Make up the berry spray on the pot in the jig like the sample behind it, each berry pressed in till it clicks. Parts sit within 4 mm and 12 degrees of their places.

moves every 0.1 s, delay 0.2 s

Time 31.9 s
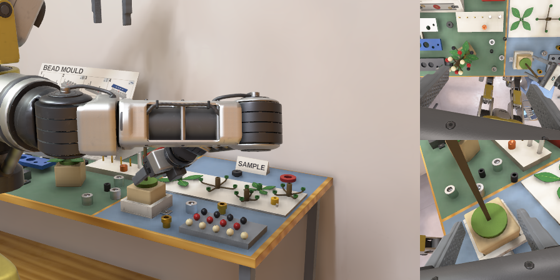C516 R468609553448562559574500567050e520553456 L435524599500600500574500433110e371495572

R539506537498511499500 L459500499
R531507543497512498500 L465500498
R522507549497513498500e489493543 L474500500e477510506
R508508552497513498500 L486500501e488508506
R495508552497513498500
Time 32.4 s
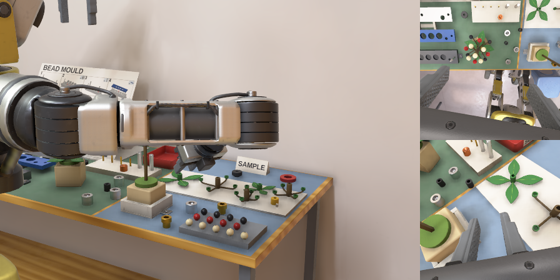C516 R488611572461566564586501551030e518553471 L415524599500600501574500433110e352498575

R485507550498512498500 L500500499
R481506548498511498500
R483510538498509498500
R488513526499506498500
R494510513500504499500
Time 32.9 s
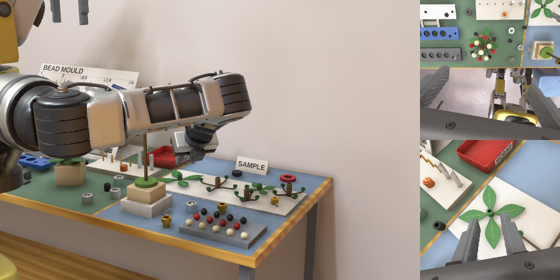C516 R483615598477570567595501532030e504549497 L412524599500600500574500433110e351499576

hold
R500500501
hold
hold
hold
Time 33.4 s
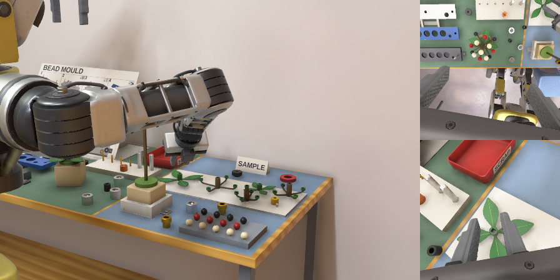C516 R481618603481571568596500527030e500549501 L413524599500600500574500433110e351499576

R499511500
R499520500
R499522500
R500516500
R500509500
